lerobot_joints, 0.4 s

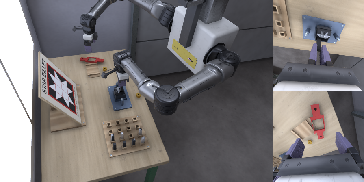R joints 113 72 -125 105 93 -75 67, 465 -453 138, 0 0 -100, -60 -80 0, 94. L joints 86 10 -91 99 86 -89 75, 446 -60 144, 0 0 -100, -25 -97 0, 12. Torso joints 336. Camera 862 683 1034, -38 -55 -75, -86 51 7
{"right_j1.pos": 112.8, "right_j2.pos": 72.0, "right_j3.pos": -125.3, "right_j4.pos": 104.5, "right_j5.pos": 93.3, "right_j6.pos": -75.3, "right_j7.pos": 66.9, "right_grip.pos": 100, "left_j1.pos": 85.9, "left_j2.pos": 9.5, "left_j3.pos": -91.4, "left_j4.pos": 99.2, "left_j5.pos": 85.6, "left_j6.pos": -88.7, "left_j7.pos": 75.3, "left_grip.pos": 13, "t1.pos": 336.5}

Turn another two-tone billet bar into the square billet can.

{"right_j1.pos": 112.9, "right_j2.pos": 72.0, "right_j3.pos": -125.2, "right_j4.pos": 104.6, "right_j5.pos": 93.3, "right_j6.pos": -75.3, "right_j7.pos": 66.9, "right_grip.pos": 100, "left_j1.pos": 85.5, "left_j2.pos": 9.5, "left_j3.pos": -91.7, "left_j4.pos": 99.4, "left_j5.pos": 85.1, "left_j6.pos": -88.4, "left_j7.pos": 75.7, "left_grip.pos": 10, "t1.pos": 336.8}
